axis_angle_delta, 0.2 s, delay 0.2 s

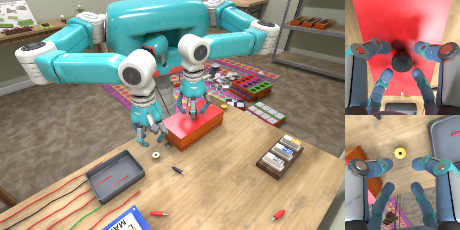R 517 -161 95, 0 1 -100, -67 -74 0, 39, tips 0 -26 123, 25 0 123, 0 26 124, -26 0 123. L 437 4 88, 0 0 -100, 39 92 0, 44, tips 0 29 123, 29 0 123, 0 -29 123, -29 0 123. Base. Camera 914 -197 481, -76 20 -62, 30 95 -6

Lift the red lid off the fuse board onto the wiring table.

right position: -0.3 -1.3 1.0; rotation: 0.00 0.01 -1.00 50.2; gripper: 3.9; thumb: 0.0 0.1 -0.1; index: 0.0 0.0 0.0; middle: 0.0 0.0 0.0; ring: 0.1 0.0 0.0
left position: 0.0 0.0 -0.1; rotation: -0.74 -0.65 0.19 0.1; thumb: 0.0 0.0 0.0; index: 0.1 0.0 0.0; middle: 0.0 0.0 0.0; ring: 0.0 0.0 0.0
base: 0.0 0.0 0.0
